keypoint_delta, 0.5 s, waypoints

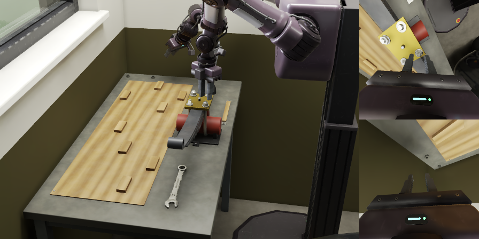R -52 848 2220, -44 75 49, -74 1 -67, 32. L 91 788 1638, 0 100 0, 67 0 -74, 29. Base. Camera 988, 0 48 88, 100 1 0

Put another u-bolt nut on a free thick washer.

R498506501514498509506497518 L500500500 B500500500
